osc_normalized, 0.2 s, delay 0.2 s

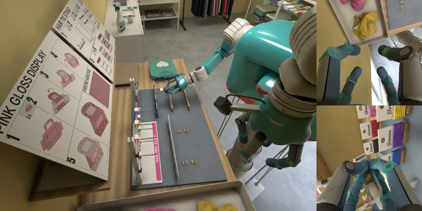R 277 -454 160, 81 -40 -42, 14 83 -54, 0, tips 0 -6 123, 7 0 123, 0 7 124, -7 0 123. L 502 142 552, 0 0 -100, 0 -100 0, 42, tips 0 28 123, 28 0 123, 0 -28 123, -28 0 123. Base. Camera 750 185 861, -37 -58 -72, -82 57 -3

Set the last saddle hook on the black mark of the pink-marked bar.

[0.201, 0.152, 0.137, 0.049, -0.050, -0.003, 1.00, 0.000, 0.000, 0.000, 0.000, 0.000, -0.006, 0.000, 0.000, 0.000, 0.000, 0.000, 0.000, 0.000, 0.000, 0.000, 0.000, 0.000, 0.000, 0.33, 0.000, 0.000, 0.000, 0.000, 0.000, 0.000, 0.000, 0.000, 0.000, 0.000, 0.000, 0.000, 0.000, 0.000, 0.000]
